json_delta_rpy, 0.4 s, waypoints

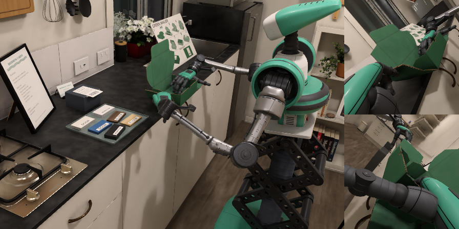R 547 -64 887, 9 42 -90, 6 90 42, 92, tips 122 1 32, 22 107 124, 3 110 125, -12 106 122, -36 114 95. L 496 263 948, 34 -48 -81, -45 67 -59, 72, tips 15 12 123, 15 -106 123, 6 -44 74, -10 -40 66, -21 -39 60. Base. Camera -107 1498 1631, 37 -81 -46, -90 -44 6

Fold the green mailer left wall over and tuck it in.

{"right": {"position": {"x": 0.0, "y": 0.1, "z": -16.2}, "rotation": {"roll": -1.1, "pitch": 1.8, "yaw": 0.4}, "grip": 0.81, "thumb": {"thumb_x": 0.1, "thumb_y": -0.5, "thumb_z": -0.2}, "index": {"index_x": 1.1, "index_y": -9.2, "index_z": 3.0}, "middle": {"middle_x": -0.1, "middle_y": -1.8, "middle_z": 0.5}, "ring": {"ring_x": 0.1, "ring_y": -0.2, "ring_z": 0.0}, "little": {"little_x": 0.0, "little_y": -0.1, "little_z": 0.1}}, "left": {"position": {"x": 26.0, "y": -31.8, "z": 36.1}, "rotation": {"roll": 5.1, "pitch": 4.0, "yaw": -14.9}, "grip": 0.77, "thumb": {"thumb_x": 0.3, "thumb_y": -0.6, "thumb_z": 0.5}, "index": {"index_x": 0.0, "index_y": -3.1, "index_z": -1.0}, "middle": {"middle_x": 0.8, "middle_y": 0.0, "middle_z": 0.2}, "ring": {"ring_x": -0.1, "ring_y": 0.7, "ring_z": 0.0}, "little": {"little_x": 0.4, "little_y": 0.0, "little_z": 0.1}}}
